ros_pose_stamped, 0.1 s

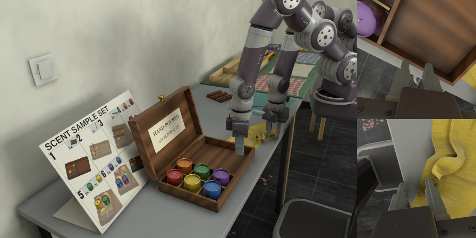R 256 162 21, 0 0 -100, 100 2 0, 30. L 301 435 94, 1 0 -100, 36 -93 0, 25. Base. Camera -5 1253 650, 50 -74 -45, -85 -53 -6
right_pose: {position: {x: 0.2562, y: 0.1624, z: 0.0210}, orientation: {x: -0.701, y: -0.714, z: 0.000, w: 0.001}}
right_gripper: {position: 0.0298}
left_pose: {position: {x: 0.3011, y: 0.4355, z: 0.0941}, orientation: {x: -0.983, y: -0.182, z: -0.006, w: 0.001}}
left_gripper: {position: 0.0246}
base: {forward: 0.0000, left: 0.0000, turn_left: 0.000}

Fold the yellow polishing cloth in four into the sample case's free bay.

right_pose: {position: {x: 0.2562, y: 0.1584, z: 0.0212}, orientation: {x: -0.701, y: -0.714, z: -0.001, w: 0.001}}
left_pose: {position: {x: 0.3012, y: 0.4358, z: 0.0939}, orientation: {x: -0.983, y: -0.182, z: -0.005, w: 0.001}}
base: {forward: 0.0000, left: 0.0001, turn_left: 0.000}
